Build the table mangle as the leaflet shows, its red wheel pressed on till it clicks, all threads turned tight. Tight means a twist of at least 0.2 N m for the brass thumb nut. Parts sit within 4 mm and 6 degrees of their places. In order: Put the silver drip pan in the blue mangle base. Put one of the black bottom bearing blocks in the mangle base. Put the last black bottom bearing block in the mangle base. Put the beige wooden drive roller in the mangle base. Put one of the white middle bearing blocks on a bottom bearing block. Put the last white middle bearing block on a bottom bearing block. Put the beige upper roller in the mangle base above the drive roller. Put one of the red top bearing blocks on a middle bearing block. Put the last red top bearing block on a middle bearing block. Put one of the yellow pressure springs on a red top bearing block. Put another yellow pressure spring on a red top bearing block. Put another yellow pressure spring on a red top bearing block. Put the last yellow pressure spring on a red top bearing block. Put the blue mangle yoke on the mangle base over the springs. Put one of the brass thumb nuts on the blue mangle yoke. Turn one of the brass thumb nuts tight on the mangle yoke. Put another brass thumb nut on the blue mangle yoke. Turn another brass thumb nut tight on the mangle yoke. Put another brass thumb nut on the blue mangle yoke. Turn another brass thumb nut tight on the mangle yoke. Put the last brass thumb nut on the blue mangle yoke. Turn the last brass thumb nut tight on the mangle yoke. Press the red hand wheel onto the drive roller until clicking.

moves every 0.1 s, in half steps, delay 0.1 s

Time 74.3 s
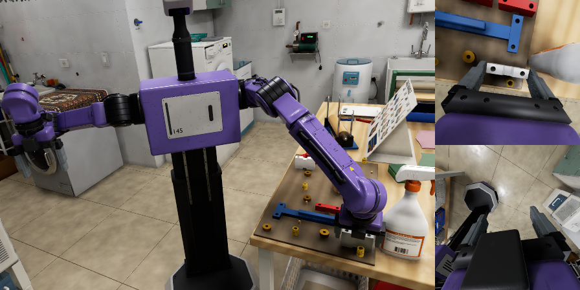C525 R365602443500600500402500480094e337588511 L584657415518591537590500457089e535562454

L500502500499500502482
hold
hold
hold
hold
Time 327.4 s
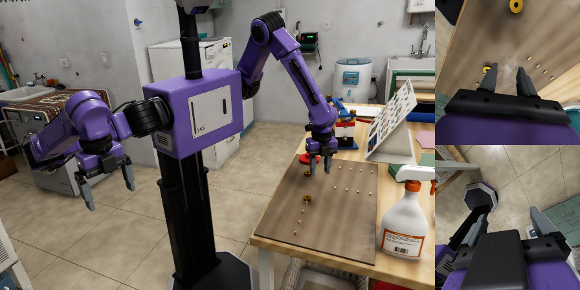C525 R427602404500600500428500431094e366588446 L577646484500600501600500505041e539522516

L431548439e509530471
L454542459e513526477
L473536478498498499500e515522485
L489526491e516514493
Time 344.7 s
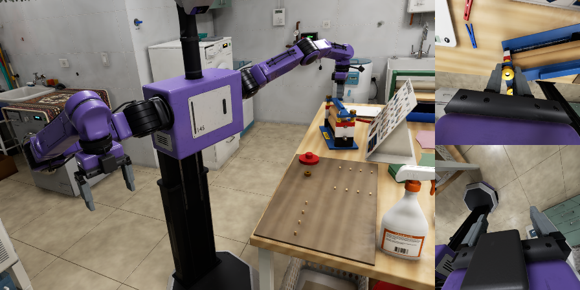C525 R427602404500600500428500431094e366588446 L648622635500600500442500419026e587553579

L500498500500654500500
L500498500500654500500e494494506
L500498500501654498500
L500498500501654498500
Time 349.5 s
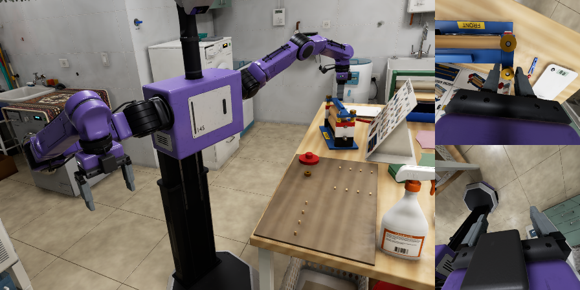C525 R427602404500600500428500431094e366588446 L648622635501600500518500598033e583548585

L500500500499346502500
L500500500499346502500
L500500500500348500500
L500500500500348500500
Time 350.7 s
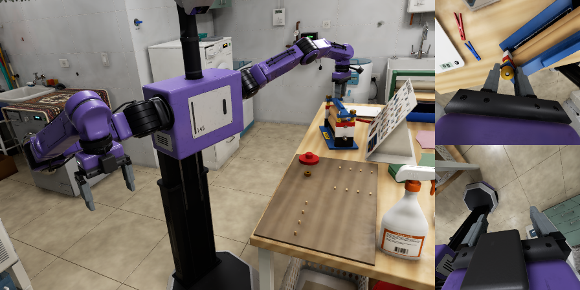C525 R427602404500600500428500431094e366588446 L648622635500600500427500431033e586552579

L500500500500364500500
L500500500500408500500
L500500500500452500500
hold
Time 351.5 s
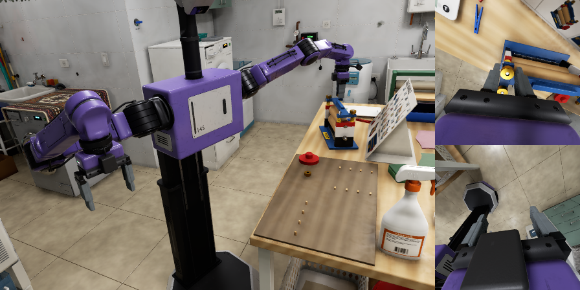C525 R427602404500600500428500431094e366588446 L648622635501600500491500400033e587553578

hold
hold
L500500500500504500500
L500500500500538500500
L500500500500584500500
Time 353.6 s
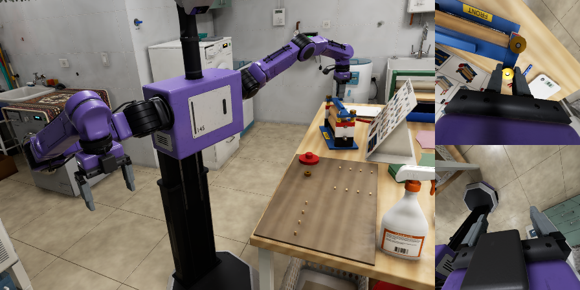C525 R427602404500600500428500431094e366588446 L648622635501600500510500599024e584549583

L500500500500652500500e492496514
L500500500500654500500
L500500500501654498500
L500500500501654498500
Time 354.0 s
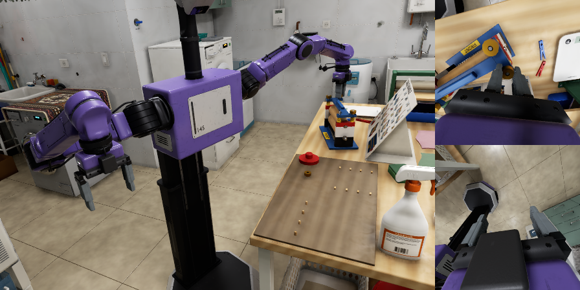C525 R427602404500600500428500431094e366588446 L648622635500600499581500559024e582548586

L500500500501652498500
L500500500501652498500
L500500500501652498500
L500500500501654498500e488494518
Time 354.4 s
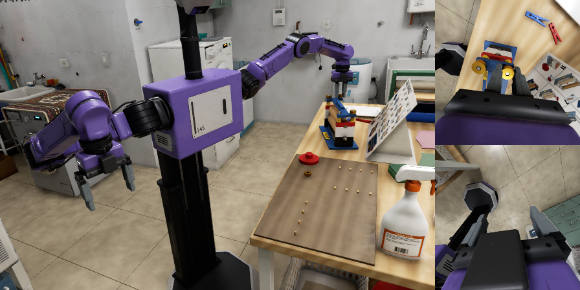C525 R427602404500600500428500431094e366588446 L648622635500600500598500480024e580547589

L500500500501654498500
L500500500500650500500
L500500500500616500500
L500500500500570500500
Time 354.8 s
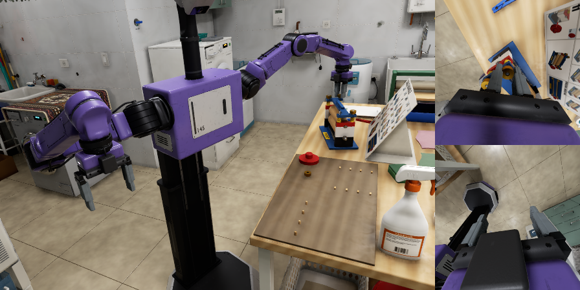C525 R427602404500600500428500431094e366588446 L648622635500600500551500414024e578546593

hold
hold
hold
hold
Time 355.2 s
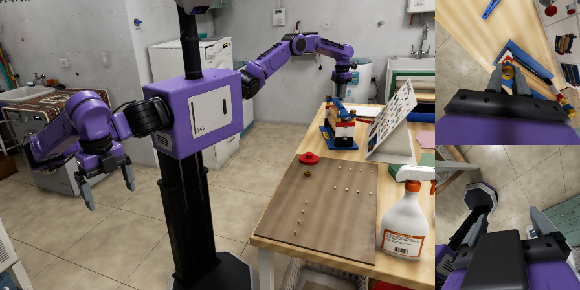C525 R427602404500600500428500431094e366588446 L648622635500600500532500405024e577546594

L500500500500500500510
L500500500500500500509
hold
hold
L500500500500482500500
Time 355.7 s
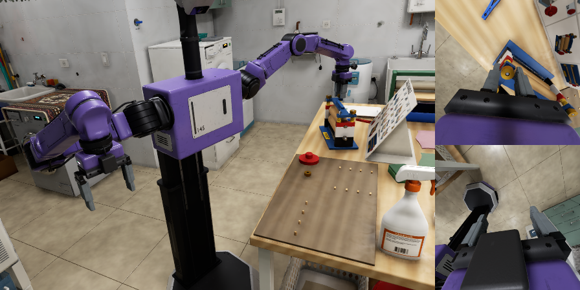C525 R427602404500600500428500431094e366588446 L648623635500600500532500405033e577546594

L500498500500440500500
L500498500500396500500
L500498500500366500500
L500500500500354500500
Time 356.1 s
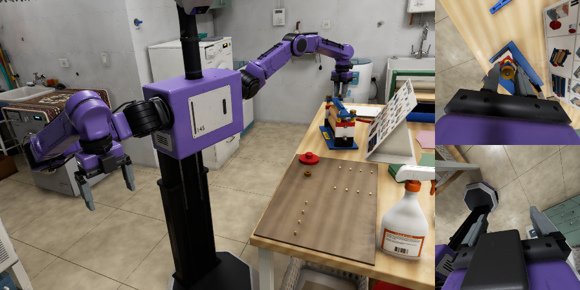C525 R427602404500600500428500431094e366588446 L648622635500600500562500421033e578546593

L500500500500350500500
L500500500500348500500e516504472
L500500500498346499500
L500500500498346499500
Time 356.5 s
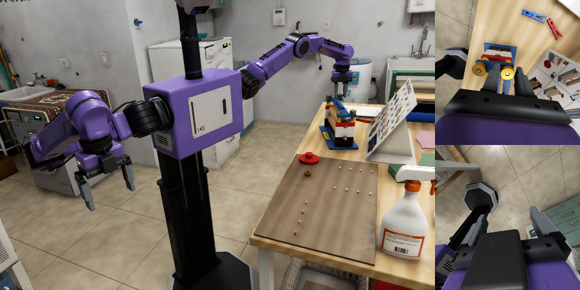C525 R427602404500600500428500431094e366588446 L648622635500600500600500492033e580547590

L500500500500346500500
L498500499499348502500
L498500499499348502500
L500498500500348500500e512510482
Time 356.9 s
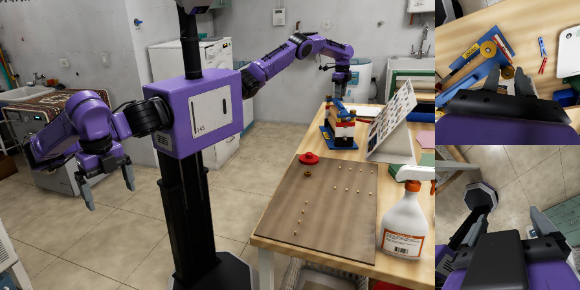C525 R427602404500600500428500431094e366588446 L648622635500600500573500569033e582547586

L500498500500346500500
L500498500500346500500
L500500500498346499500
L500500500498348499500
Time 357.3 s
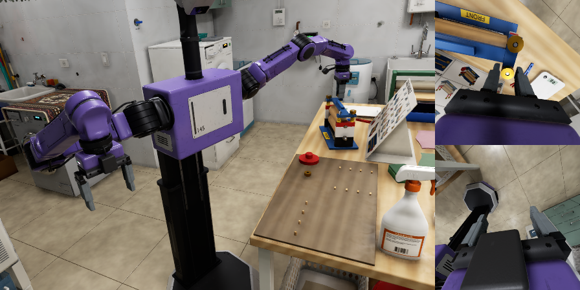C525 R427602404500600500428500431094e366588446 L648622635500600500497500600033e584549583

L500500500498348499500e511510488
L500500500499348502500
L500500500499348502500
L500500500499346502500
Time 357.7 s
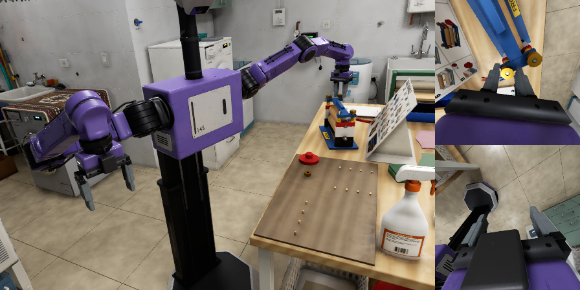C525 R427602404500600500428500431094e366588446 L648622635500600500424500565033e585550581

L499500502500346500500
L500500500500346500500e506508490
L500500500500348500500
L500500500500348500500
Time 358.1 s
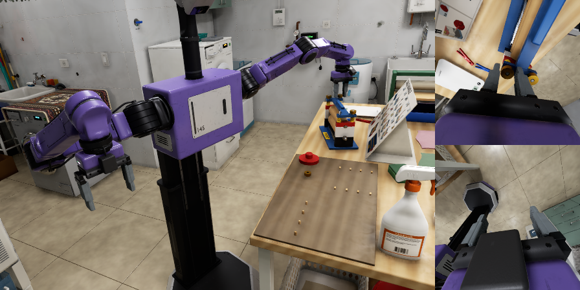C525 R427602404500600500428500431094e366588446 L648622635500600500401500487033e586551580

L500498500500348500500e506508490
L500498500500346500500
L500498500500346500500
L500500500500364500500
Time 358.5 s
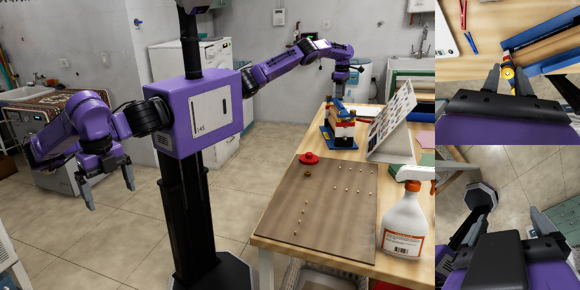C525 R427602404500600500428500431094e366588446 L648622635500600500443500418033e587553579

L501500498500408500500
L500500500500452500500
hold
hold
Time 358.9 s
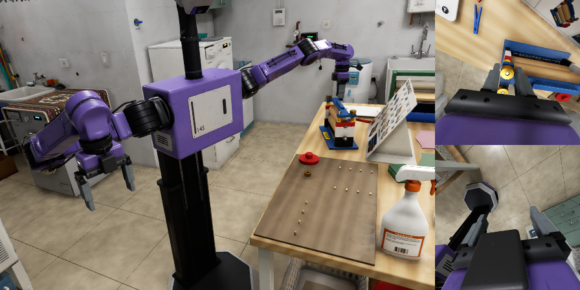C525 R427602404500600500428500431094e366588446 L648622635500600500490500401033e587553579

hold
L500500500500500500483
hold
hold
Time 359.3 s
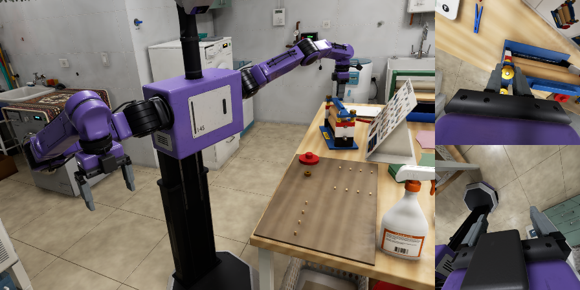C525 R427602404500600500428500431094e366588446 L648622635500600500491500400026e587553579

hold
L500500500500504500500
L500500500500538500500e500502496
L500500500501582498500
L500500500501622498500
L500500500501642498500
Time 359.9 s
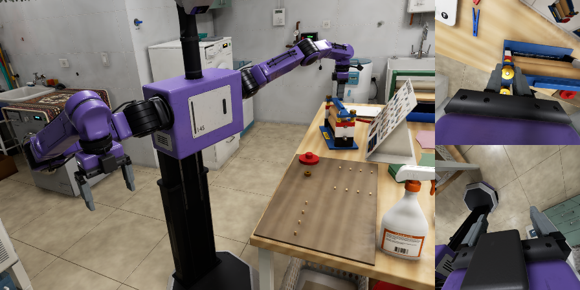C525 R427602404500600500428500431094e366588446 L648622635500600500475500403026e587553578

L500500500500650500500e493494505
L500500500500652500500
L500500500500654500500
L500500500501654498500e495492504
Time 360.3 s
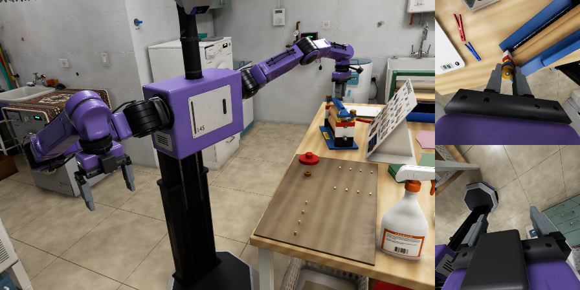C525 R427602404500600500428500431094e366588446 L648622635500600500414500450026e587552579

L500500500501654498500
L500500500501652498500
L500500500501652498500
L500500500500652500500e494494510
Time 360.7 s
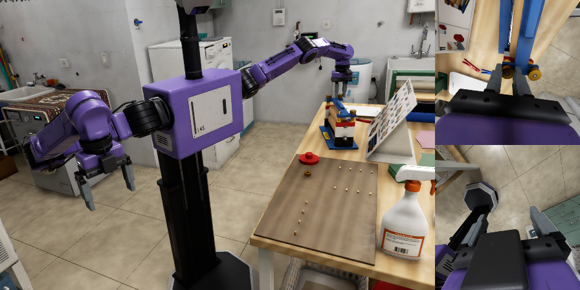C525 R427602404500600500428500431094e366588446 L648622635500600500405500531026e586551581

L500500500500654500500
L500500500500654500500
L500500500500654500500
L500500500500654500500e492494510
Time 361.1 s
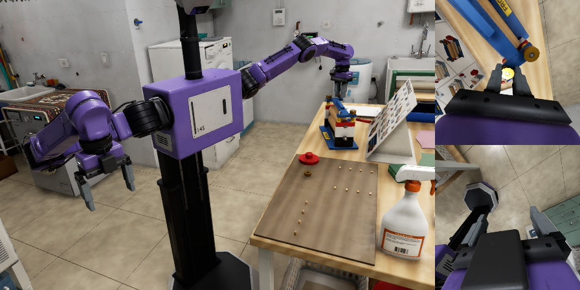C525 R427602404500600500428500431094e366588446 L648622635500600500459500591026e585550582

L500500500500652500500
L500500500501652498500
L500500500501652498500
L500500500501654498500
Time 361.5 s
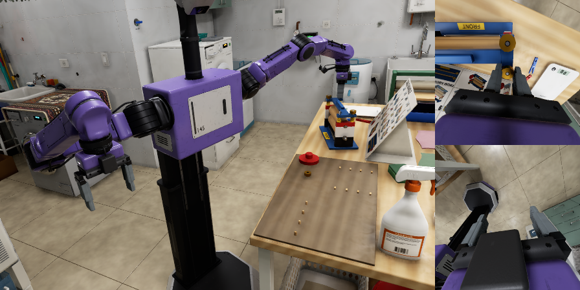C525 R427602404500600500428500431094e366588446 L648622635500600500540500592026e583549584

L500500500501654498500
L500500500501654498500e489492515
L500500500501652498500
L500500500501652498500
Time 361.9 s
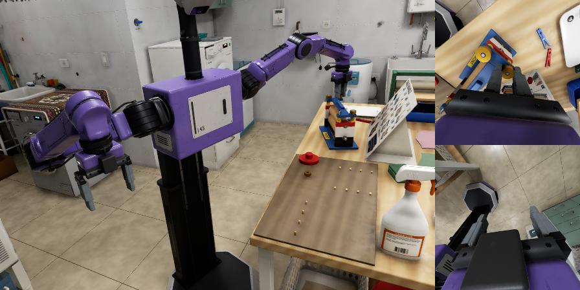C525 R427602404500600500428500431094e366588446 L648622635500600500595500531026e581547588

L500500500501654498500
L500500500501654498500
L500500500501654498500
L500500500500650500500
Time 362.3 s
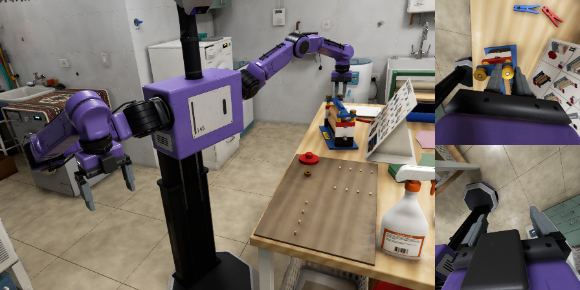C525 R427602404500600500428500431094e366588446 L648622635500600500587500450026e579547591

L500500500500616500500e491498516
L500500500500570500500
hold
hold
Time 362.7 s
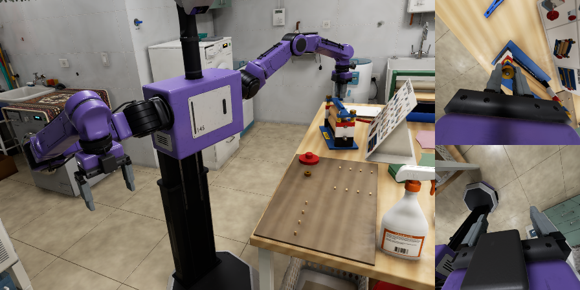C525 R427602404500600500428500431094e366588446 L648623635500600500536500407026e578546594

hold
hold
L500500500500500500510
L500500500500500500507
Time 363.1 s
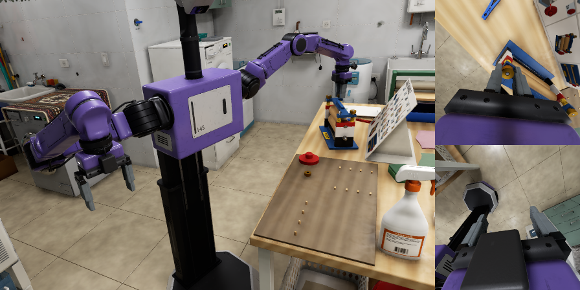C525 R427602404500600500428500431094e366588446 L648623635500600500532500405026e578546594

hold
hold
L500498500500482500500
L500498500500440500500
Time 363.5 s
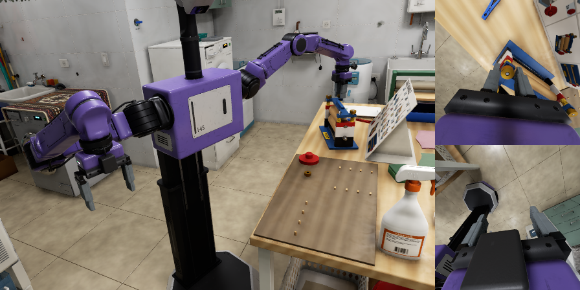C525 R427602404500600500428500431094e366588446 L648623635500600500532500405033e578546594

L500498500500398500500
L500500500500368500500
L500500500498356499500
L500500500498350499500
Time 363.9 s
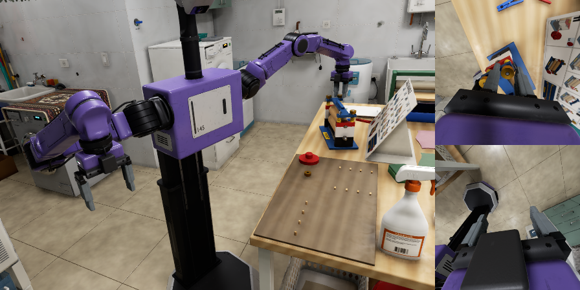C525 R427602404500600500428500431094e366588446 L648622635500600500576500434033e579546592

L500500500498348499500
L500500500499348502500e514510476
L500498500499350502500
L500498500499350502500
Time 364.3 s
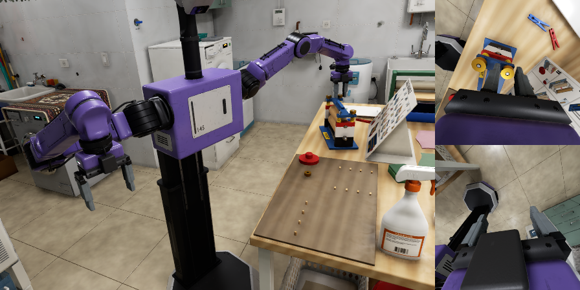C525 R427602404500600500428500431094e366588446 L648622635501600500599499511033e581547589

L500498500500350500500
L500500500500348500500
L498500499500348500500e513508480
L498500499499348502500
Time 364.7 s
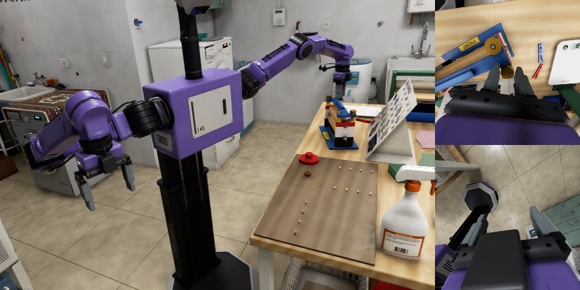C525 R427602404500600500428500431094e366588446 L648622635501600500559500581033e582548586

L500500500499350502500
L500500500498350499500
L500500500498350499500
L500500500498348499500e509510484
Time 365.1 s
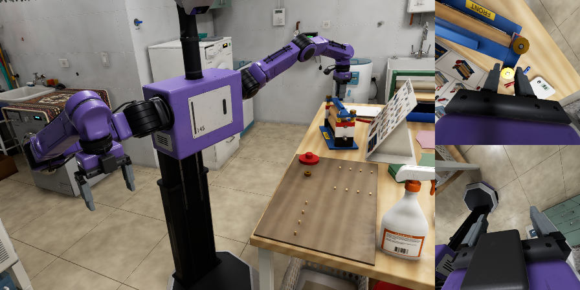C525 R427602404500600500428500431094e366588446 L648622635500600500481500598033e584549583

L500500500499348502500
L500500500499348502500
L500500500500350500500
L500500500500350500500
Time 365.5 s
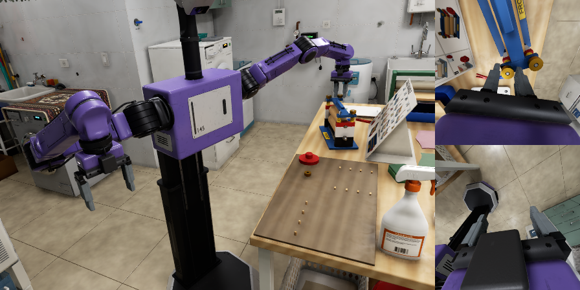C525 R427602404500600500428500431094e366588446 L648622635500600500415500552033e585551581

L499498502500350500500
L500498500498348499500e508508490
L500498500500366500500
L500500500500408500500
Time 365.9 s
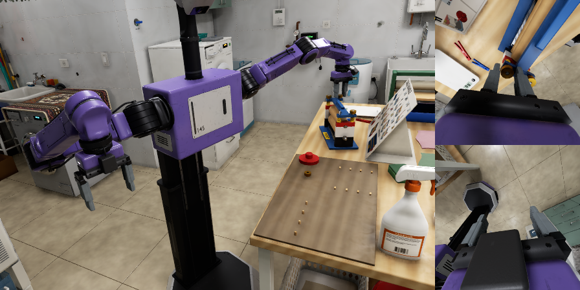C525 R427602404500600500428500431094e366588446 L648622635500600500404500473033e586552580

L500500500500452500500
hold
hold
hold
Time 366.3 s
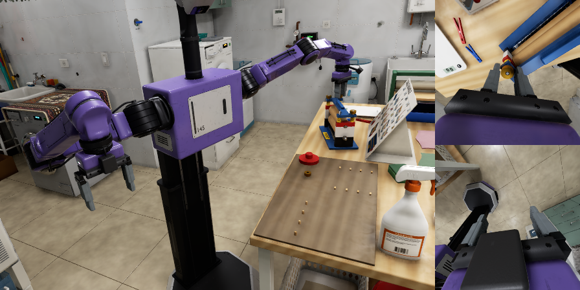C525 R427602404500600500428500431094e366588446 L648622635500600500416500445033e587552579

L500500500500500500483
hold
hold
hold
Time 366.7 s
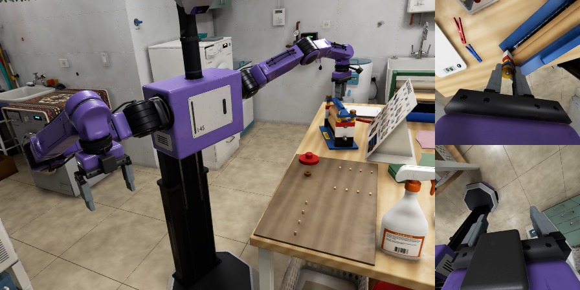C525 R427602404500600500428500431094e366588446 L648622635500600500416500445025e587552579

L500500500500504500500
L500500500500536500500
L500500500500578500500
L500500500500612500500
L500500500500632500500e497498505
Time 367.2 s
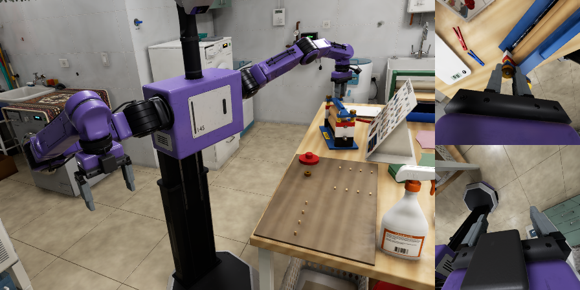C525 R427602404500600500428500431094e366588446 L648622635500600500406500466025e587552579

L500500500500638500500
L500500500500640500500
L500500500501642498500
L500500500501642498500
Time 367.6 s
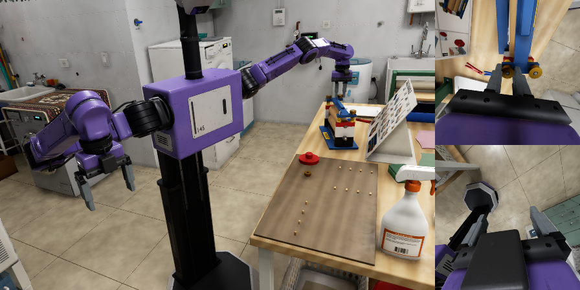C525 R427602404500600500428500431094e366588446 L648622635500600500408500539025e586551580

L500500500501642498500
L500500500500642500500e493494508
L498500499500642500500
L498500499500642500500
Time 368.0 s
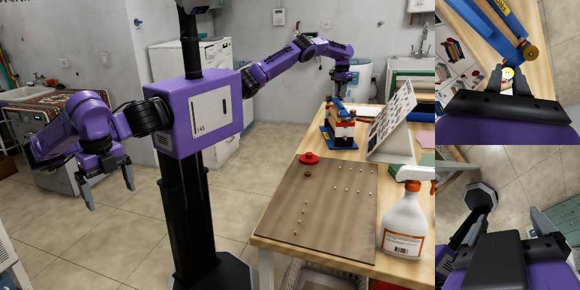C525 R427602404500600500428500431094e366588446 L648622635501600500462500592025e585550582

L498500499500642500500
L500500500500642500500
L500500500501642498500
L500500500501642498500e492494510
